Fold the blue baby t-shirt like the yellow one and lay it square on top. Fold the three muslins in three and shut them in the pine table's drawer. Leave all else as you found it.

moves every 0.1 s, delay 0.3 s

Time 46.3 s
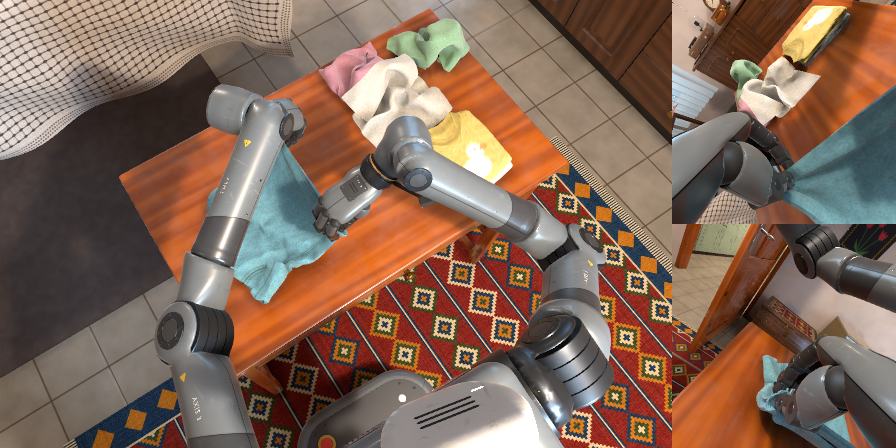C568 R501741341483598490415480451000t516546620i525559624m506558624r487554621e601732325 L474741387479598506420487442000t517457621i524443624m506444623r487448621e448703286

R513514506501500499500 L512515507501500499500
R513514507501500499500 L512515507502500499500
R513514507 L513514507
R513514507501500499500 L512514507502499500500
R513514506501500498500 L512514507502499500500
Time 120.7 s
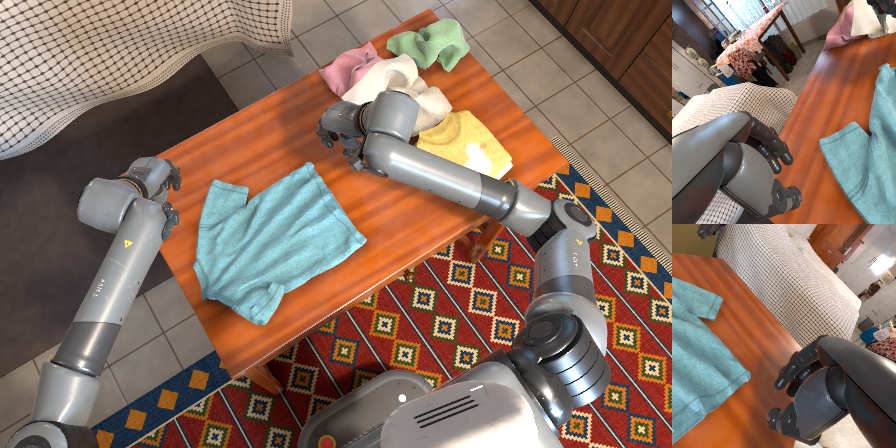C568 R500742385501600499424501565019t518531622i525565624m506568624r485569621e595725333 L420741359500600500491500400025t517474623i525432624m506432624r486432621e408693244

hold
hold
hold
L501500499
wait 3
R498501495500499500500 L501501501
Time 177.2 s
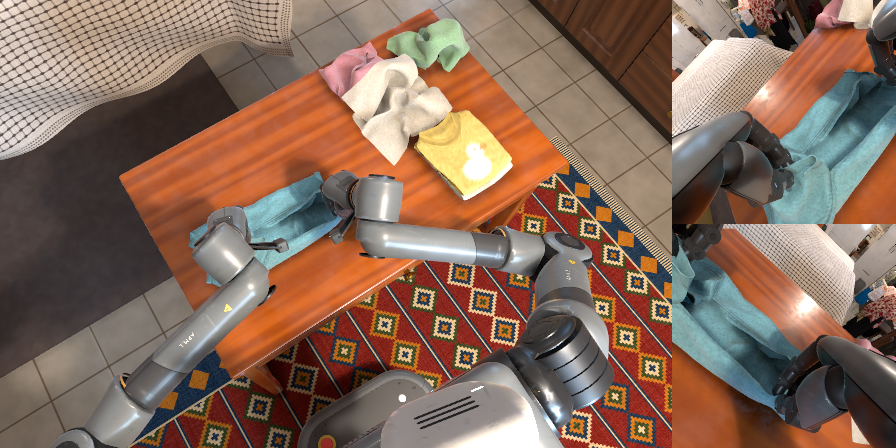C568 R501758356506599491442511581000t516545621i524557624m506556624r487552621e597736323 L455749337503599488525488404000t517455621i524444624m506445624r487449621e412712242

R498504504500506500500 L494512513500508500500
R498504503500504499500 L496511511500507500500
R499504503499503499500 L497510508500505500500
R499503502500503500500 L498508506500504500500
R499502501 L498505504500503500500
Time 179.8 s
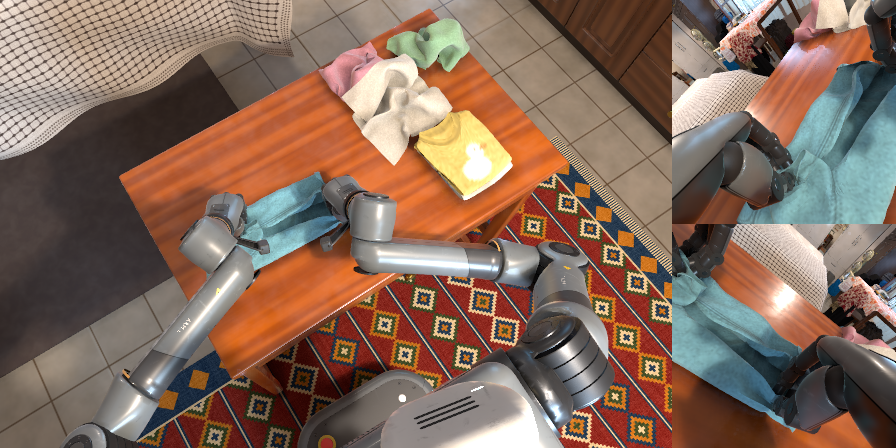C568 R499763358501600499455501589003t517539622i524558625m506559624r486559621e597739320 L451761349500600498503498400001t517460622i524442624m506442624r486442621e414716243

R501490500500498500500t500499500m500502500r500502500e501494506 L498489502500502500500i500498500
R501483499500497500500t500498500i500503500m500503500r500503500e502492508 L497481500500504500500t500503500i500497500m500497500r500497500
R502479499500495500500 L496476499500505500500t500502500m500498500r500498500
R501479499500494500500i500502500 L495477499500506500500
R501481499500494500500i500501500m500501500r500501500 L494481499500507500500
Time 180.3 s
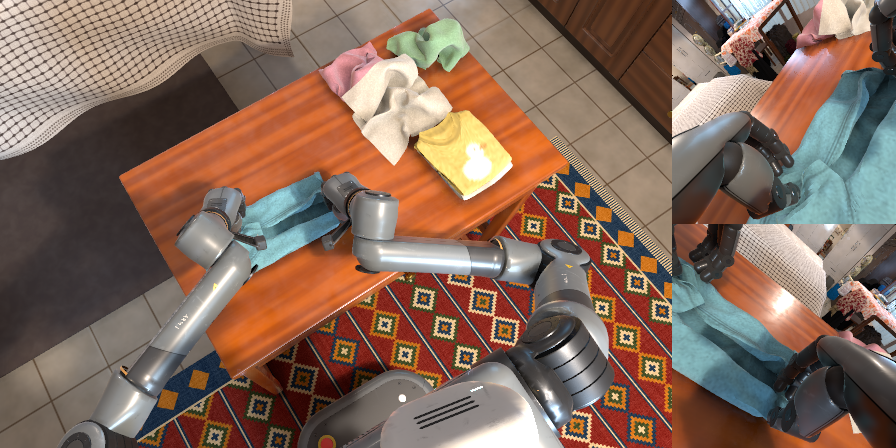C568 R499760358500600500453500588019t517529624i525564625m506564625r486565621e597738321 L450757351500600500501500400019t517471623i525435624m506435625r486435621e414715244

R501486499500493500500 L493487499500508500500
R501491498500492500500t500499500 L493492498500508500500r500499500
R502493498500492500500 L492495497500508500500
R502493497500491500500 L490496497500508500500
R502493496500490500500 L490496496500508500500
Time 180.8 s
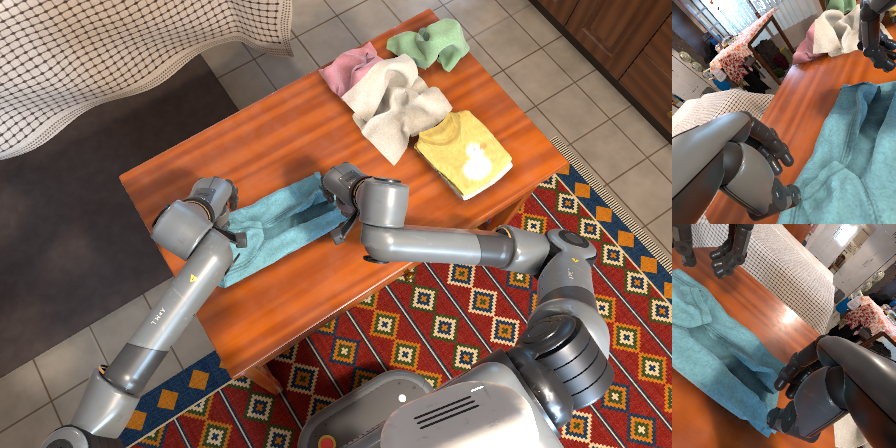C568 R500750358500600501442500582022t517528624i525566625m506566625r486566621e598735324 L447746351500600500488500401022t517472623i525434624m506434625r486434621e411708243

R502494496500489500500i500501500r500501500 L489496495500509500500t500501500i500499500m500499500
R502494496500488500500 L487496495500510500500
R502495496499487500500 L486497494500511500500
R502496496499486499500 L485497494500511500500
R502495495500485500500 L485498493500511500500
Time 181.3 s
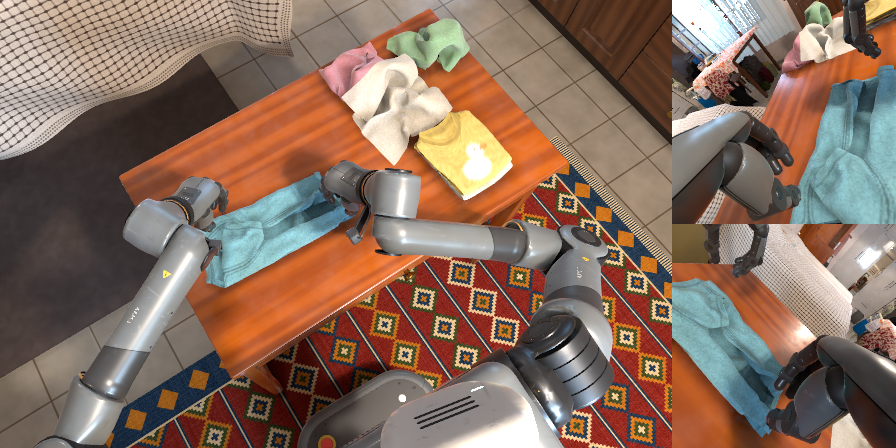C568 R501746356500600501428499569023t517527624i525566625m506566625r486567621e602732325 L441744349500600500471500404022t517473623i525434624m506434625r486433621e409705240

R503496494500484500500 L483498492499512500500
R503496493500484500500t500499500m500501500 L482499491499512500500
R503497493500483500500 L481499492500513500500
R503498493500482500500 L480500491500513500500
R503499493499482500500 L480500490500513500500
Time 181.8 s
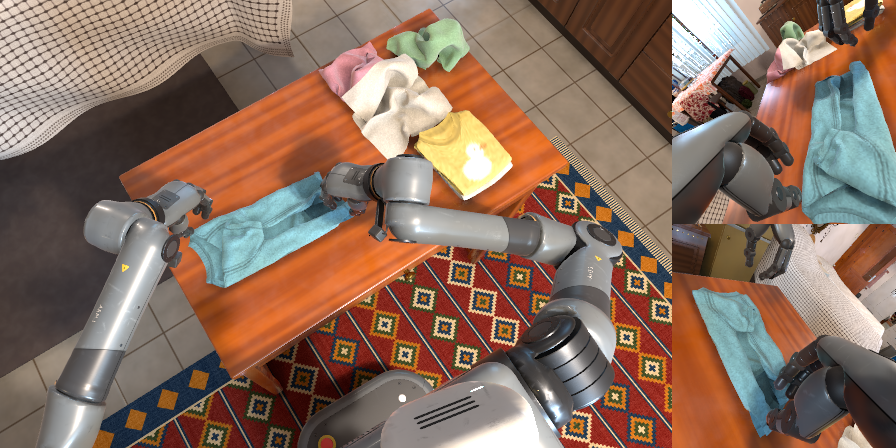C568 R502743353500600500411500546023t517527624i525567625m506566625r486567621e606729325 L433742345500600500451500413023t517473623i525433624m506433625r486433621e407702237

R503500493499482500500 L481500490499514500500e499493501
R503500494500484500500 L483500492499512500500
R502500495500487500500 L486500494500510501500
R501501497500490500500 L490501495500507500500
R501501498500493500500 L493501496500505500500
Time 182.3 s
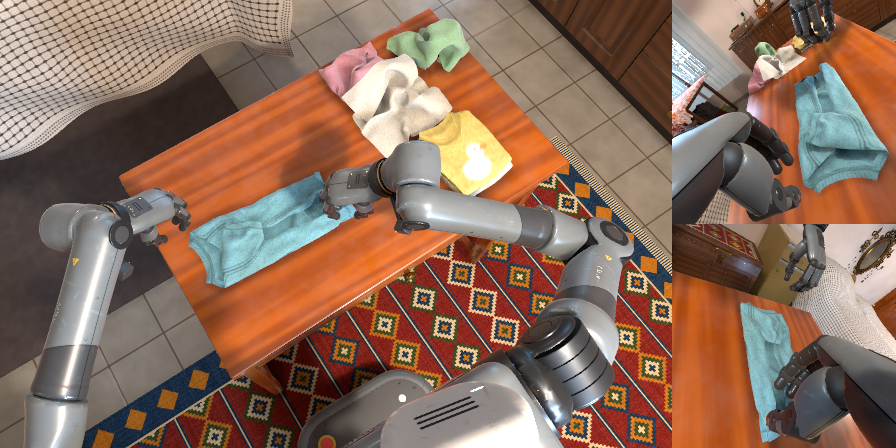C568 R504741349500600500401500514024t517526624i525567625m506567625r486567621e609725325 L422741340500600500430500428023t517473623i525433624m506433625r486433621e407700236

L496501498
L499501499
hold
R500501499
R500501500500499500500
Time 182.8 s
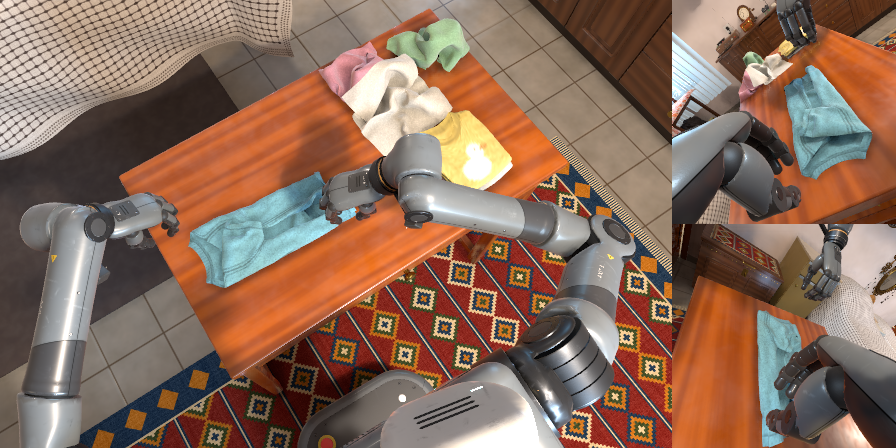C568 R505741348499600501400499500024t517526624i525567625m506567625r486567621e610724326 L418741338500600500423500436023t517473623i525433624m506433625r486433621e407699237

R500501502499497499500
R499501505499495500500i500501500
R498502509500492500500
R498503512500489500500t500499500m500501500r500501500
R497504514500486500500
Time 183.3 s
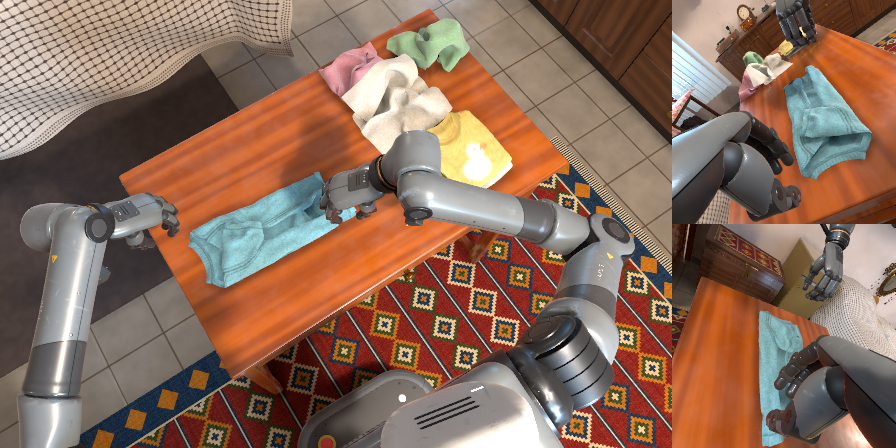C568 R505741348500600500400500497024t517526624i525567625m506567625r486567621e609724326 L418741338500600500424500436023t517473623i525433624m506433625r486433621e407699237

R497505516500484499500i500501500m500501500r500501500
R497506516500484499500t500499500
R496508516500485500500m500501500r500501500
R496510515499486500500
R496512513500486500500
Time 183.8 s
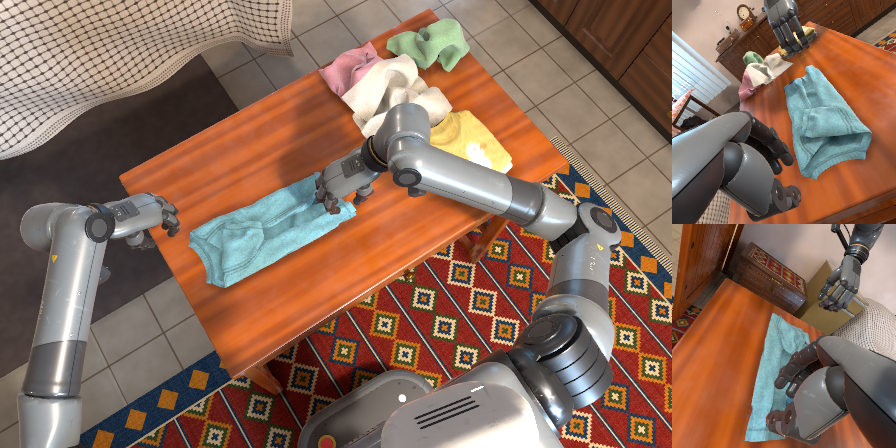C568 R503743356501600500404501473026t517526624i525568625m506568625r486568621e604722331 L418741338500600500424500436023t517473623i525433624m506433625r486433621e407699237

R496513512500488500500
R496514511500490500500
R495517509500491500500
R496520508500492500500
R496522506500494500500
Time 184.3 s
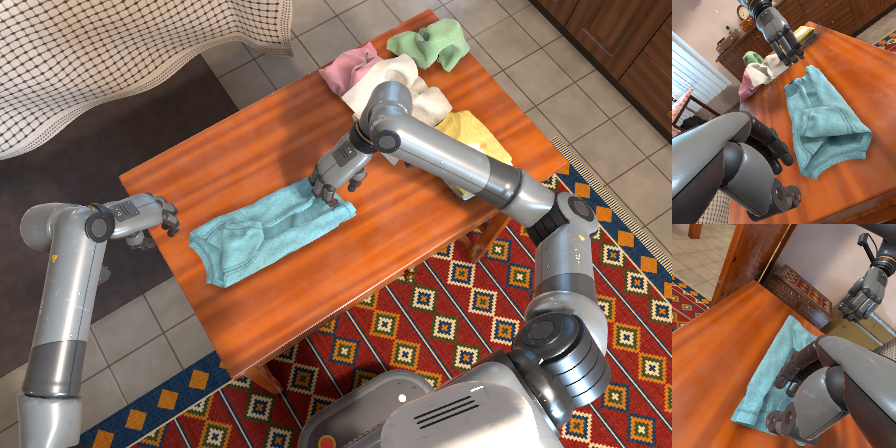C568 R501748363500600499414500449027t517525624i525569625m506569625r485569621e595722335 L418741338500600500424500436023t517473623i525433624m506433625r486433621e407699237

R497522505501496500500
R498519502501497500500 L500501500
R499513501
R499507501
R500503500
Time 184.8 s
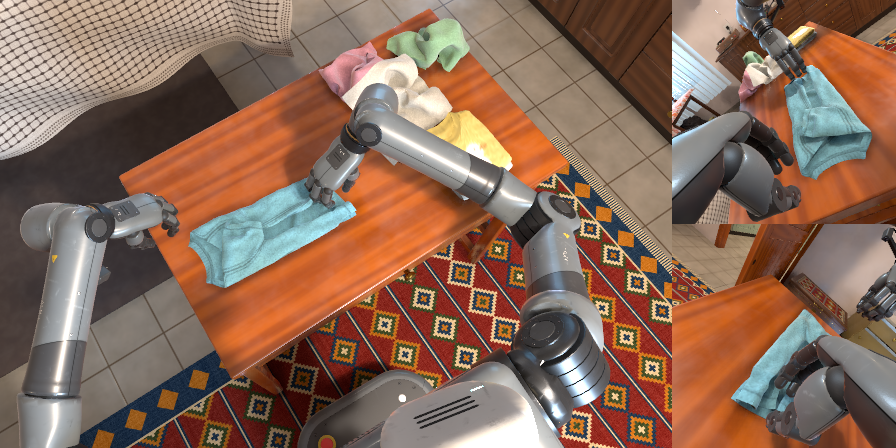C568 R499759367501600499421500439027t517525624i525569625m506569625r485569621e588723336 L418741338500600500424500436023t517473623i525433624m506433625r486433621e407699237

hold
hold
hold
R500502500
R500504500
R500505500
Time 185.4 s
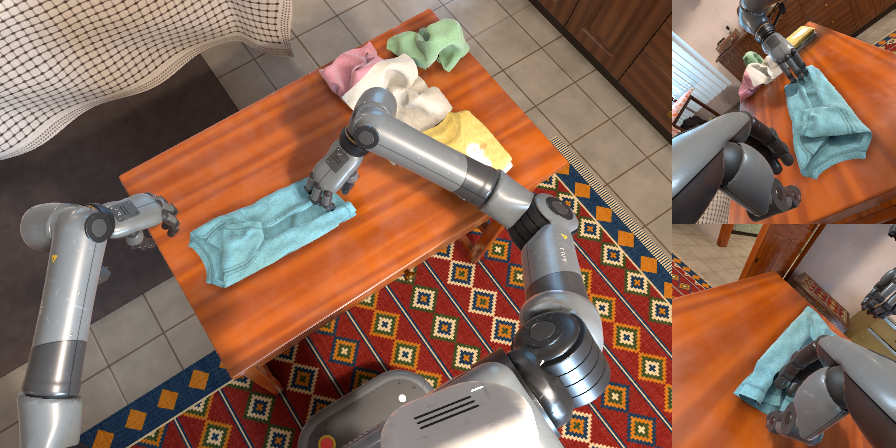C568 R499762367500600500421500438027t517525624i525569625m506569625r485569621e588724336 L418741338500600500424500436023t517473623i525433624m506433625r486433621e407699237

R500505500
R500504500
R500504500
R500504500
R500505500
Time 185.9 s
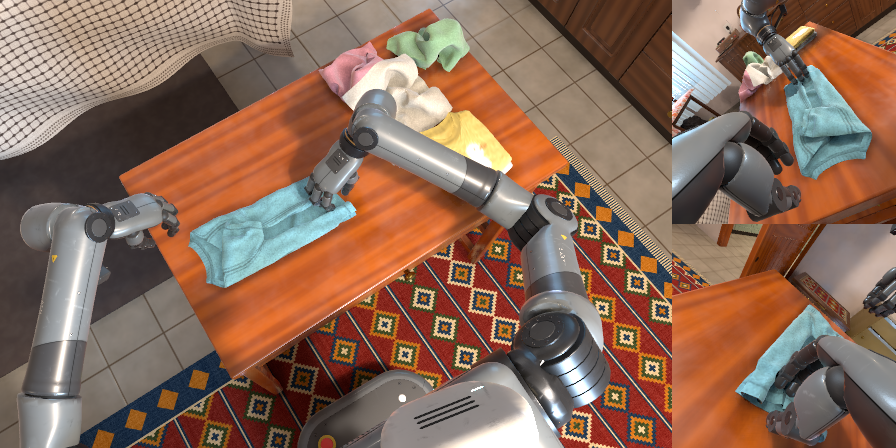C568 R499763367501600500421500438027t517525624i525569625m506569625r485569621e588725336 L418741338500600500424500436023t517473623i525433624m506433625r486433621e407699237

R500505500
R500505500t500501500i500499500m500499500r500497500
R501505500t500502500i500498500m500498500r500498500
Rt500504500i500496500m500498501r500497500
R501505501t500505499i500497499m500499500r500495500
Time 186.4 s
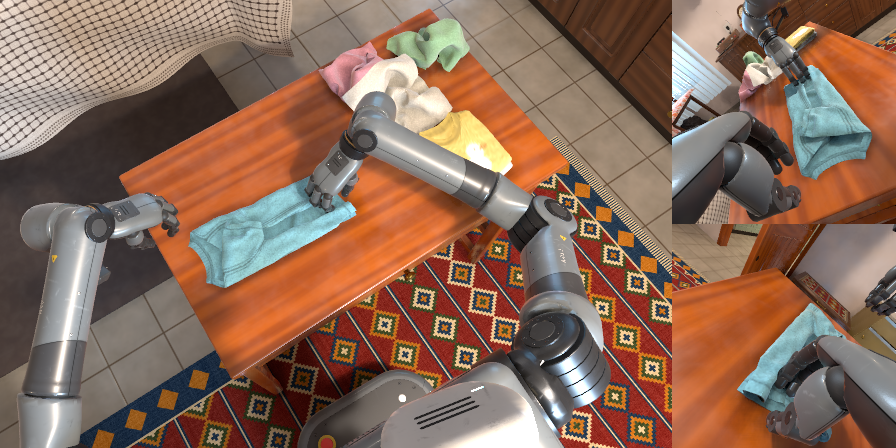C568 R498765367500600500421500438027t517525624i525569625m506568624r485569621e588725335 L418741338500600500424500436023t517473623i525433624m506433625r486433621e407699237

Rt501513496i499492498m500497499r501494500
Rt500502499i500498499m500500501r500498500
Rt501509498i500494499m500498500r500497500
Rt502517494i499490497m500495499
R501505501t503526488i499485494m500493497
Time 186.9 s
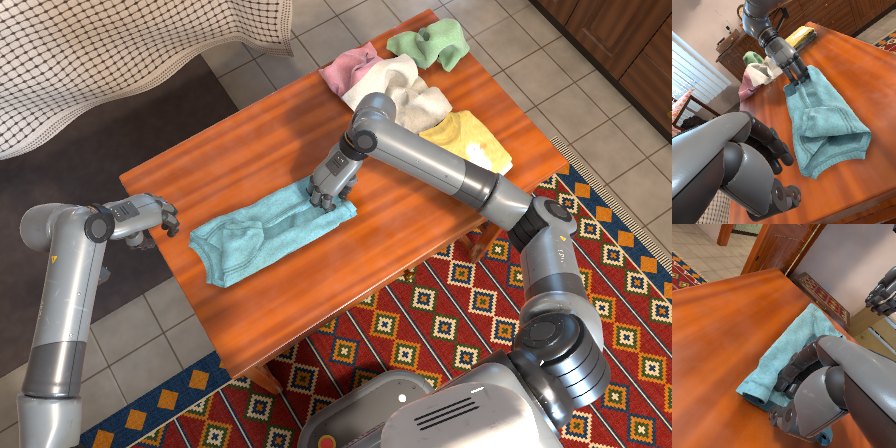C568 R498765367500600500421500438012t517535622i525562624m506565623r486562621e588726335 L418741338500600500424500436023t517473623i525433624m506433625r486433621e407699237

Rt503521490i499487495m500493498r500497500
R501504500t502514493m500495499
Rr500498500
R502505500t503512495i499488496m500497500r500498500
Rt503509496i499489496r500498500
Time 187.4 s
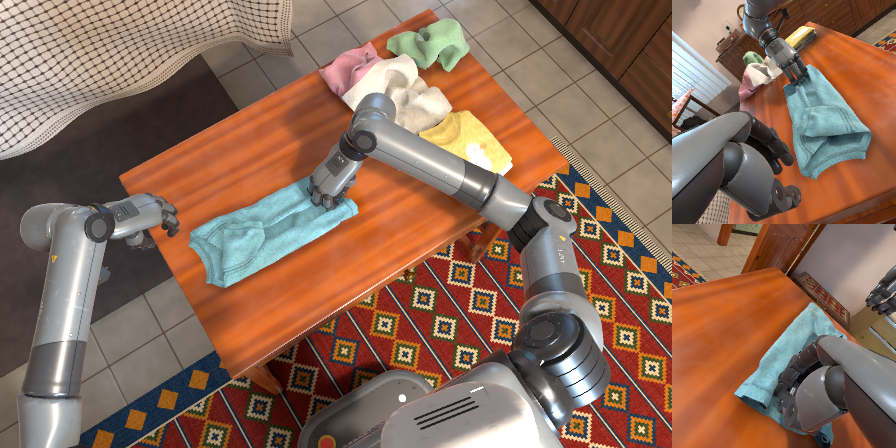C568 R498766367500600500421500438000t517549617i524556622m506558621r486559621e588726335 L418741338500600500424500436023t517473623i525433624m506433625r486433621e407699237

Rt503506498i499491497m500498500r500498500
Rt502502500i499494498m500500501r500498500
Rt502503500m500500501
Rt503509496i499491497m500498500
Rt503514494i499488496m500497499r500499500
Rt504518491i499485494m500496498
Rt504518491m500496499r500499500
Rt504518490i499484493m500495498r500498500
hold
R501505501m500495498
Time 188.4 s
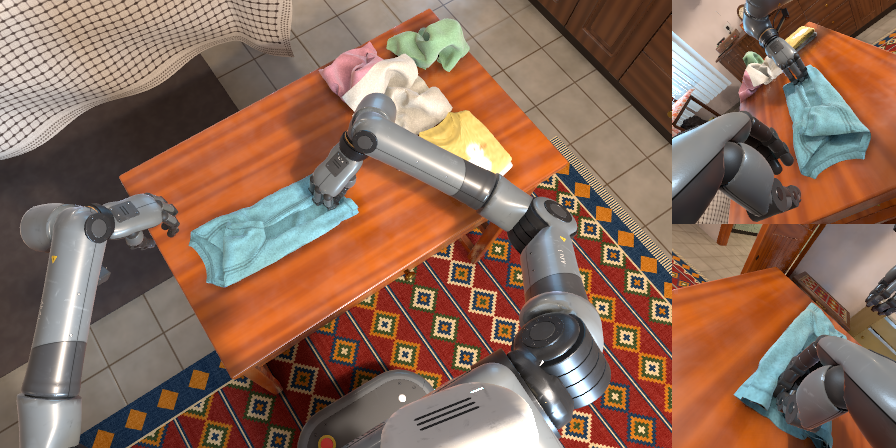C568 R498765367500600500421500438000t516549619i524555623m506555622r487555621e588726335 L418741338500600500424500436023t517473623i525433624m506433625r486433621e407699237

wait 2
R500501501r500499500
R501499501
R500494500
R498488499
R496483499500501500500
R495481498
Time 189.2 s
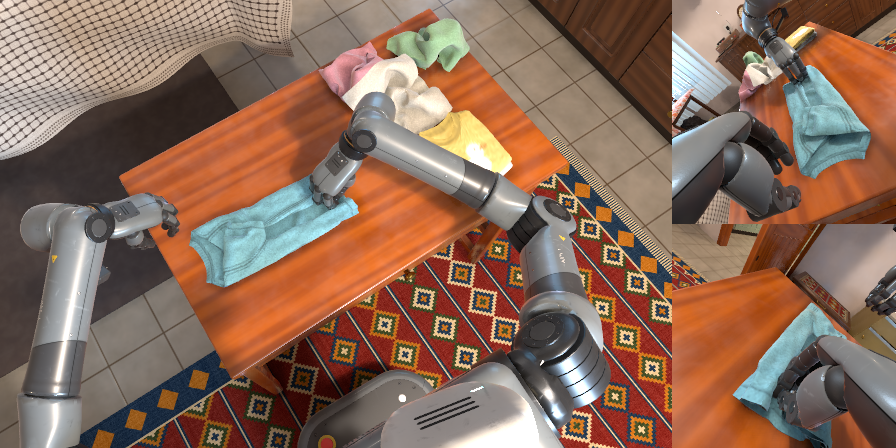C568 R498765367500600500421500438000t516550618i524555624m506555622r487553621e587726335 L418741338500600500424500436023t517473623i525433624m506433625r486433621e407699237

R493481497500501500500
R494485497500501500500t501492505i500498501m500499502r500495500
R497493498
R499499500i500496500m500498501r500500499
Rt501501500i500494498r500503500
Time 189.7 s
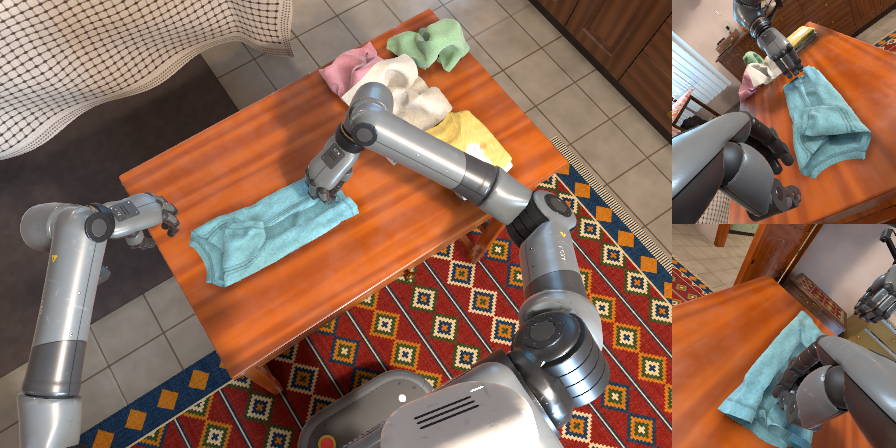C568 R496756366501600500420500439000t516550618i524555624m506555622r487552621e586723337 L418741338500600500424500436023t517473623i525433624m506433625r486433621e407699237

Rt501505498i500494498m500498499
R500501500t501502500i500497499m500499500
Rt501501500
hold
Rt501500499i500498499m500500499r500501500
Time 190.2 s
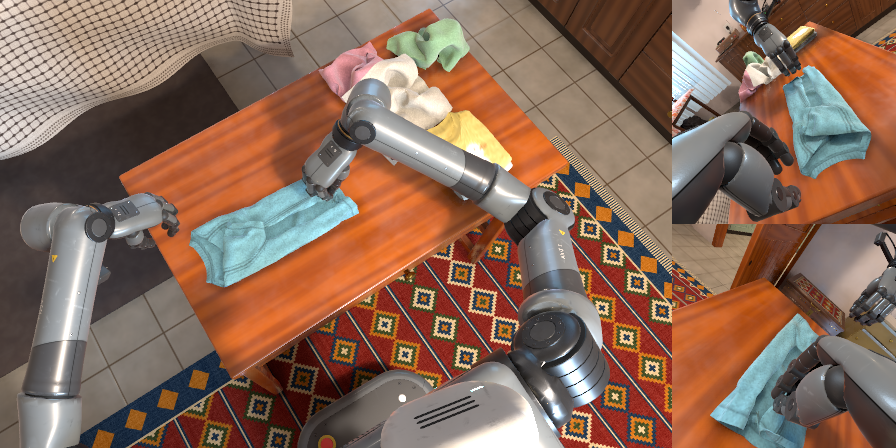C568 R495754366501600500420500440000t516543623i524554625m506553625r487551621e586722338 L418741338500600500424500436023t517473623i525433624m506433625r486433621e407699237

Rt501497500i500501499m500502499r500503500
Rt500494501i500503500m500504500r499505500
Rt500494501i500503500r500505500
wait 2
Rt500497500i500503500m500503500r500503500
Rt500499500i500501500m500501500r500501500
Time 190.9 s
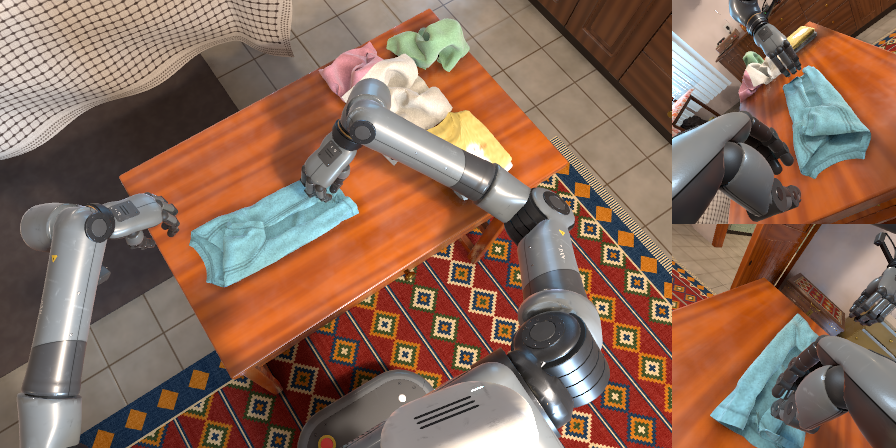C568 R495754366501600500420500440003t517537623i524556625m506557624r487557621e586722338 L418741338500600500424500436023t517473623i525433624m506433625r486433621e407699237

R501502500t500495500i500505500m500505500r500505500
Rt500499500i500501500m500501500r500501500
R501502500500500501500t500494500i501506500m500506500r499506500
R500503500t500499500i500501500m500501500r500501500
R500503500t500494500i501506500m500506500r499506500
R501503500t500499500i500501500m500501500r500501500
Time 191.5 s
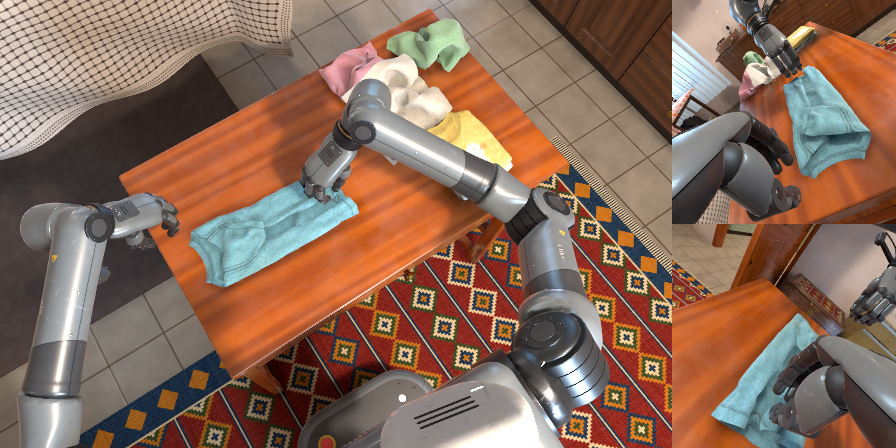C568 R495754366501600500420500440011t516533624i525560625m506561624r486561621e586722338 L418741338500600500424500436023t517473623i525433624m506433625r486433621e407699237

R501504500499500501500t500494500i501506500m500506500r499506500
R501504500t500499500i500501500m500501500r500501500
R501504500t500494500i501506500m500506500r499506500
R501505500500500501500t500499500i500501500m500501500r500501500
R501506500499500501500t500494500i501506500m500506500r500505500
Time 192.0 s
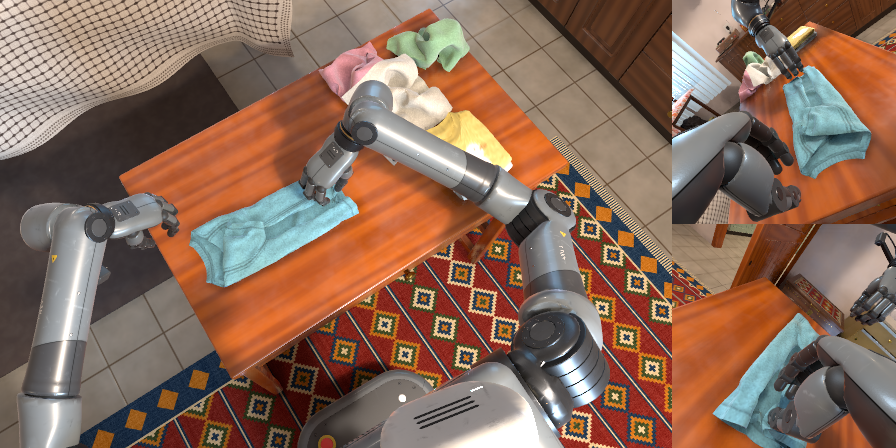C568 R496755366499600499420499440021t516528624i525565625m506566625r486566621e586723337 L418741338500600500424500436023t517473623i525433624m506433625r486433621e407699237

R501506500499500501500t501499500i500501500m500501500r500500499
R501509500499500502500t501494500i501505500m500505500r500505500
R502513500499500502500t500499500i500501500m500501500r500501500
R501512500499500502500t500494500i501506500m500506500r499506500
R501509500499500501500t500495500
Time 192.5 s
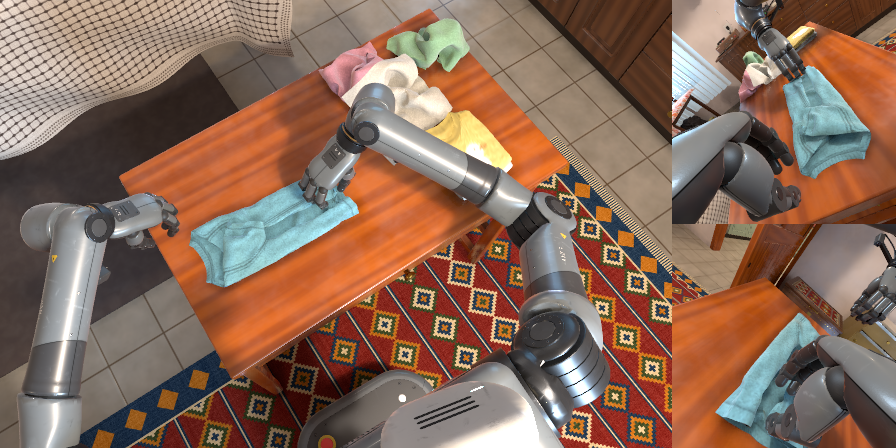C568 R496757366497600498420497440033t516523624i526572625m506572625r485571621e587724336 L418741338500600500424500436023t517473623i525433624m506433625r486433621e407699237

R501506500r500504500
Rr500502500
hold
hold
hold
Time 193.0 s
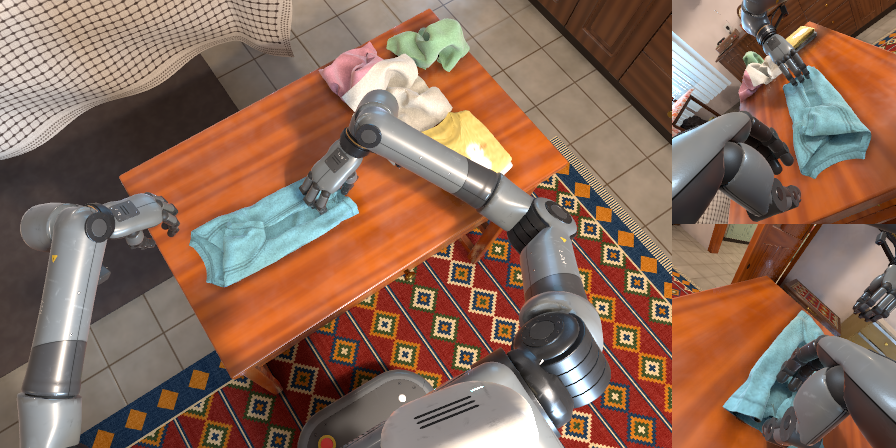C568 R496762366495600496420493440045t517516624i526578625m506578625r485577621e588726335 L418741338500600500424500436023t517473623i525433624m506433625r486433621e407699237

R500502500
R499504500
R499505500
R500505500
R500505499
R500505499
R500505500
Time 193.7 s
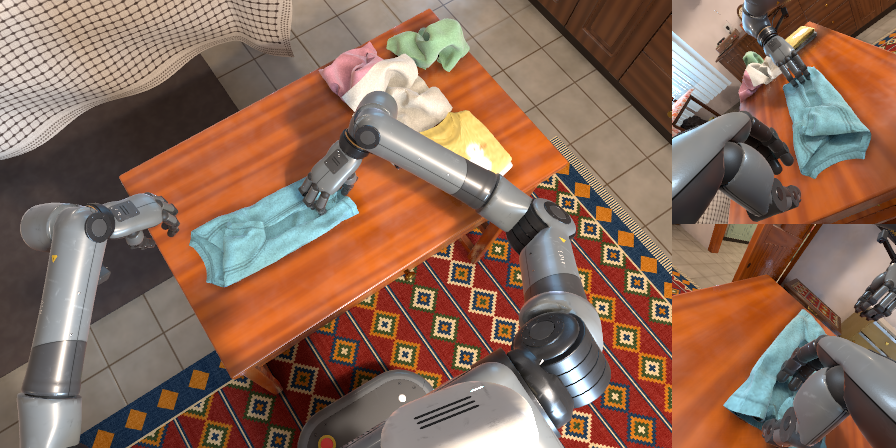C568 R496763366495600496420494440046t517516624i526578625m506578625r485578621e587727335 L418741338500600500424500436023t517473623i525433624m506433625r486433621e407699237

R500505500
R500506500
Rt500501500i500499500m500499500r500499500
Rt500506500i500497500m500498500r501494500
R500505500499500501500t501516498i499492499m500495499
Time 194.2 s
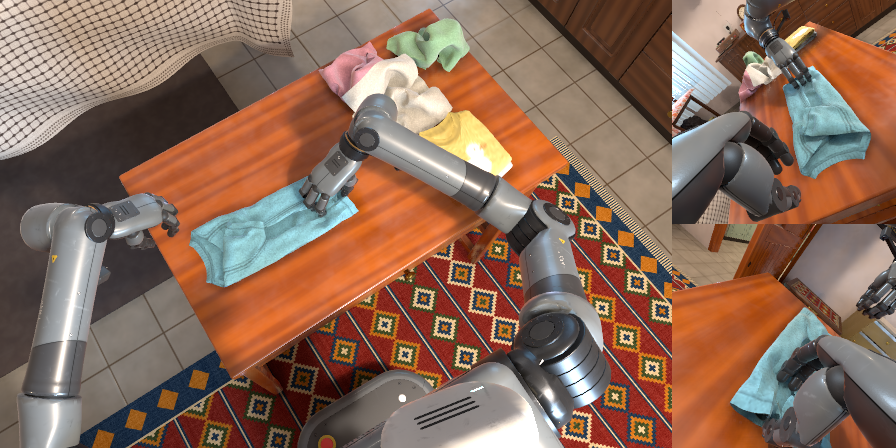C568 R496765366495600496420494440046t517516624i526578625m506578625r485578621e587727334 L418741338500600500424500436023t517473623i525433624m506433625r486433621e407699237

Rt502526495i499487498m500493499
Rt502525494i499487498m500493499r500497500
Rt501518495i499489498m500492499r500495500
R500504500t500504499i500494499r501493500
Rt499495503i500499501r501493500
